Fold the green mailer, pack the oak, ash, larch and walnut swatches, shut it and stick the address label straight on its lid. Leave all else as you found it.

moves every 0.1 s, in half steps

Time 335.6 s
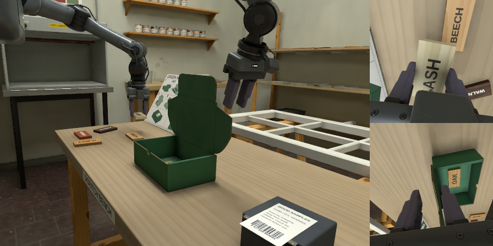C513 R531527426483594530414500450034e496442349 L448564563500600500408500460051e383457562

L533490377500496500500e537498490
L533490377e542498485
L531490378498496501500e546500481
L528490377498496501500
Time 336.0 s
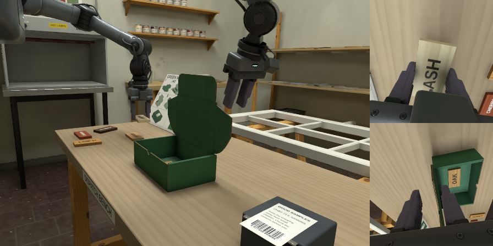C513 R531527426483594530414500450034e496441350 L454562539500600500409500458051e392457558

L531490378
L531490378500498500500
L531490378498496501500e573508456
L535490378498496501500e576506448
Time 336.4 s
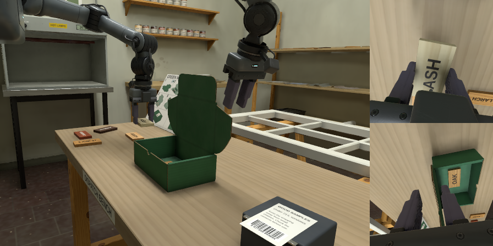C513 R531528426483594530414500450034e496442350 L461559509500600500411500455051e406459550

L540492380500496500500e577510439
L548494384500496500500e580508427
L556496387500496500500
L561496389
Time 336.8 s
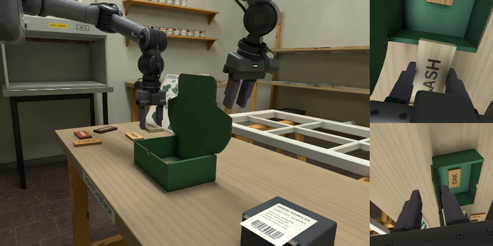C513 R531527426483594530414500450034e496442350 L472558483500600500412500453051e424461534

L564498390500496500500e571492398
L564500392500496500500e566486390
L563504395499496498500e551500391
L554534409
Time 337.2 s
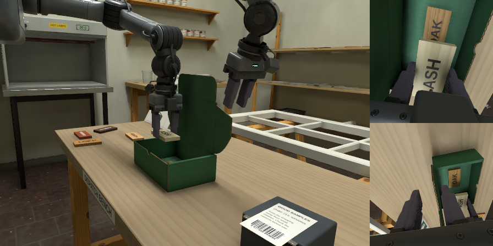C513 R531527426483594530414500449034e496442350 L486559459500600500413499450051e438461510

L541568430500498500500
L523582461
L508580488
L500562504
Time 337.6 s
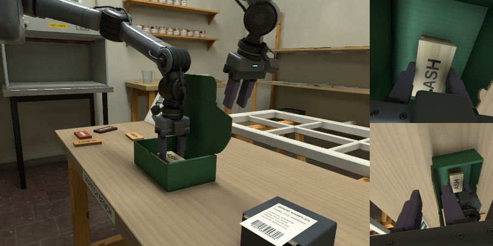C513 R531527426483594530414500450034e496442350 L490576452499600500414499449051e441472493

L498540505
L501520502
L500510500500500500521
hold
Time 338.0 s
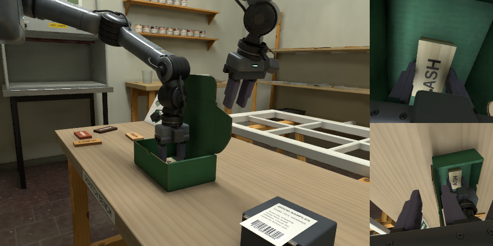C513 R531527426483594530414500450034e496442350 L490580452499600500414499450051e440475492

L500502500
hold
hold
hold
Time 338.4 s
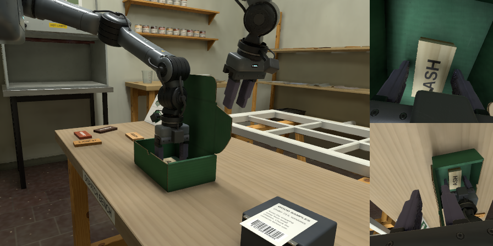C513 R531527426483594530414500450034e496442349 L490581452499600500414499449072e440476492

hold
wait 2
L495470509
L488438518500500500508
L473420535500506500500
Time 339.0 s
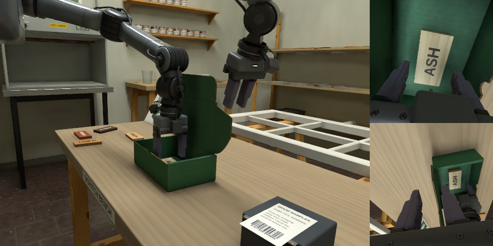C513 R531527426483594530414500450034e496442349 L489572455500600500413500450072e440471497

L451418545500512500500
L428436557500522500500
L409458564500530500500
L401476570501540502500
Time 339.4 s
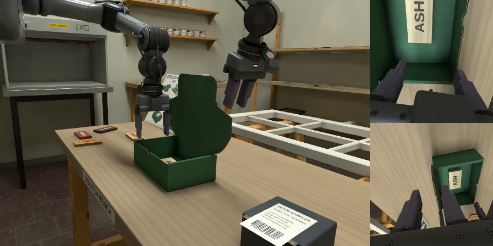C513 R531527426483594530414500450034e496442349 L472559468501600500406501467080e434462520

L401486570501550502500e446468591
L403496569499560503500
L407504570499568503500
L408510571501568502500
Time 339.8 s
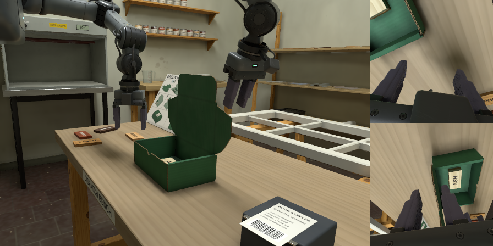C513 R531527426483594530414500450034e496442349 L451558483500600500401500514080e421456539

L406514572501564502500
L405520575500560500500e415490568
L408524576500554500500e409492564
L410524577500550500500
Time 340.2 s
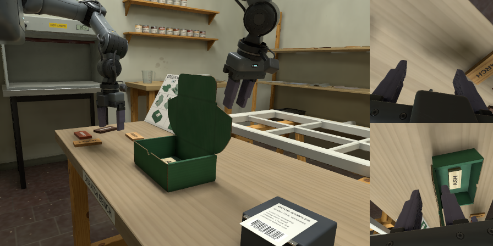C513 R531527426483594530414500450034e496442349 L433562498500600500414500551080e403455553

L411524574500550500500e382516554
L408526576500552500500e363526546
L409526575501550502500e359526535
L425522565501542502500e373522521
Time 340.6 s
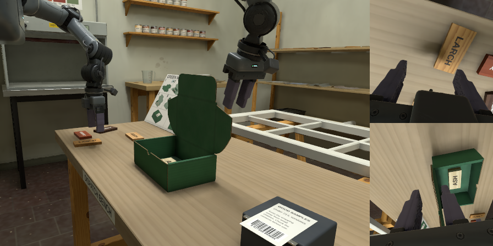C513 R531528426483594530414500450034e496442349 L413568515500600500439500579080e374459564

L444516548500532500500e398514509
L469508525500518500500e444508501
L490502508
hold
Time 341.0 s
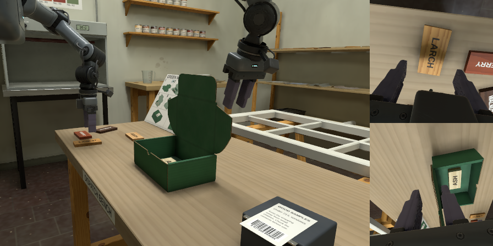C513 R531527426483594530414500450034e496442349 L405570522500600500452500588080e359461565

hold
L494520496500500500494
L487540494
L487550494
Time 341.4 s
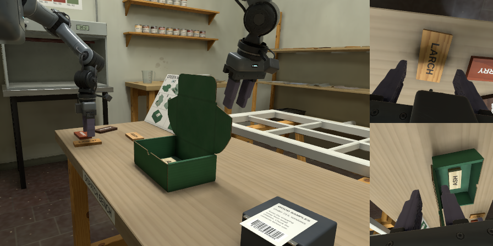C513 R531527426483594530414500450034e496442350 L403575521500600500452500588080e360463565

L492552497
L497544499
L500530500502500499460
L500516500500500500460
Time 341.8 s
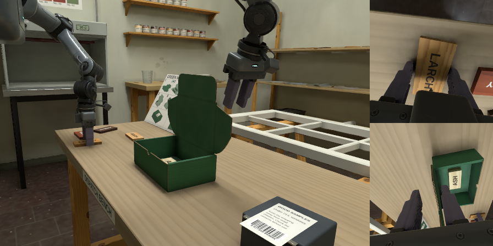C513 R531527426483594530414500450034e496442350 L403584520500600501452499588053e363468564

L500506500499500498460
L500502500499500498490
L500502500500500500490
L500502500500500500490
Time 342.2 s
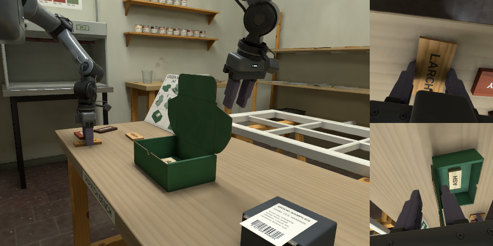C513 R531527426483594530414500450034e496442350 L403584521500600500452499588051e363468564

hold
hold
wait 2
L500474500
L501446497
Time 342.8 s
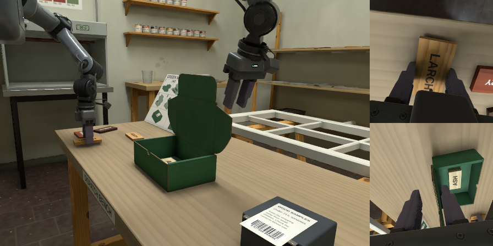C513 R531527426483594530414500450034e496442349 L403580520500600500452500588051e362467564

L515424490500492500500e502466506
L533418474500482500500e533468502
L563434453501468502500e585482496
L586460435501456502500e627498483
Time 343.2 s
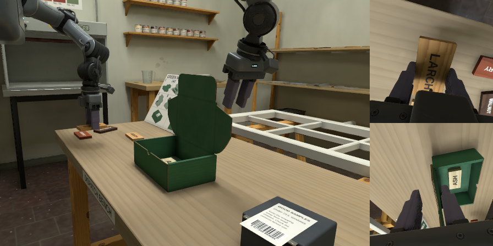C513 R531528426483594530414500450034e496442350 L413565513500600500437500577051e368461564

L598476426501450502500e643504469
L599480424500450500500e633502460
L597482424500450500500
L597482424500448500500
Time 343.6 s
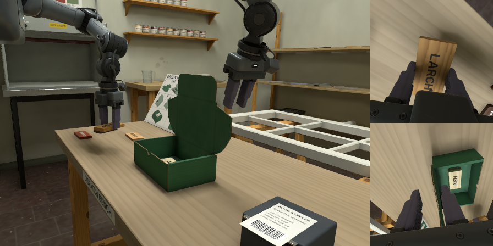C513 R531527426483594530414500450034e496442350 L432561498500600501415499552051e398462555

L597484424500448500500e609486433
L597488424499450498500e600480427
L598492426499450498500e586494424
L597494424500448500500e579492419
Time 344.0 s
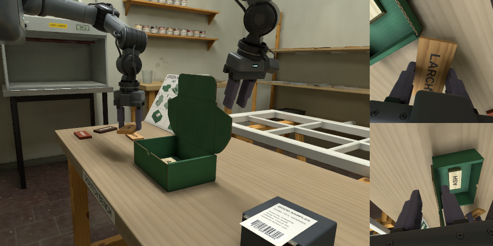C513 R531528426483594530414500450034e496442350 L456558480499600500401499510051e420460539

L596496423500448500500e573494413
L599498424499448498500e564508407
L597500424499448498500e553514407
L595502425499450498500
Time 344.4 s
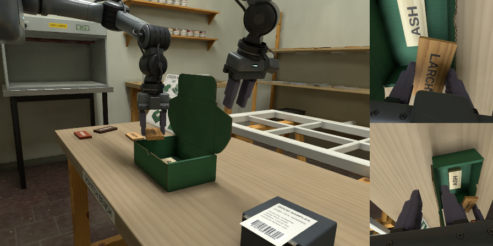C513 R531528426483594530414500450034e496442350 L478558463500600500404500471051e435461518

L586524431500454500500
L574550442500460500500
L542568466501476497500
L513574490
